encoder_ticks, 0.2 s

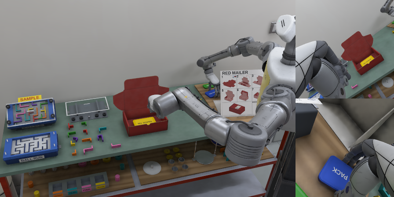R joints 25 70 -55 65 108 -88 -150, 367 -632 28, 0 0 -100, -75 66 1, 65, tips 12 10 134, 25 90 135, 7 91 135, -11 91 131. L joints 73 94 -69 127 116 -32 -20, 558 259 434, 13 -23 -97, -48 84 -26, 0, tips 22 -47 87, 19 -52 134, 7 -47 80, -11 -43 71. Torso joints 920. Base. Camera 295 1310 1274, 23 -79 -57, -96 -29 1
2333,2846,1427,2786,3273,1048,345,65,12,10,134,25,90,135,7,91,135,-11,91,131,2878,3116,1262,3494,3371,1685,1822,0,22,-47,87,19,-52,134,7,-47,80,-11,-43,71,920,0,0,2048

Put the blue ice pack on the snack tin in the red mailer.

2333,2846,1426,2786,3272,1050,345,50,12,28,133,24,79,134,7,84,134,-11,88,131,2878,3116,1262,3495,3370,1685,1823,0,22,-48,86,19,-51,135,6,-47,80,-11,-43,72,920,0,0,2048
